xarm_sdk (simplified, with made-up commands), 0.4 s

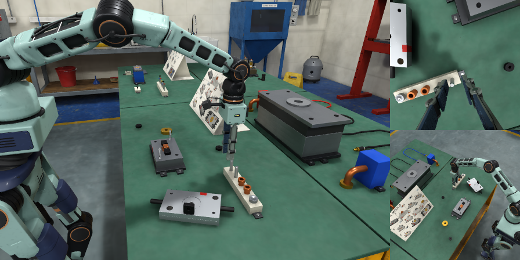R 669 -110 101, -1 3 -100, 5 100 2, 35. Base. Camera 361 -832 552, 23 87 -43, 97 -25 0
arm.set_servo_cartesian([669.5, -110.3, 101.3, 178.6, -0.7, 177.4])
arm.set_gripper_position(214)
base.move(0.0, 0.0, 0.0)

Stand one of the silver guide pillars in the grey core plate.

arm.set_servo_cartesian([679.9, -120.6, 99.9, 179.0, -0.4, 176.9])
base.move(0.0, -0.1, 0.0)
